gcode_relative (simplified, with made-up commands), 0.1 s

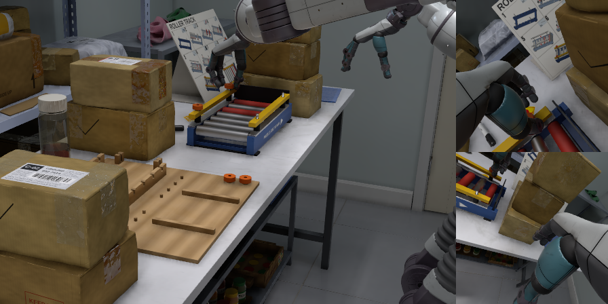R 303 -565 166, 0 0 -100, 94 -34 0, 119, tips 21 -14 152, 30 130 154, 6 130 155. L 718 -431 114, 0 0 -100, -96 27 0, 35, tips 24 -30 153, 33 -85 154, 9 -85 154. Base. Camera 145 1513 617, 26 -90 -34, -96 -29 3

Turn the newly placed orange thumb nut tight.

T2 G91 G1 X-10.1 Y9.2 Z-0.4 A0.0 B0.0 C0.0 S32.0
M100 (base) 0.0 0.2 0.1
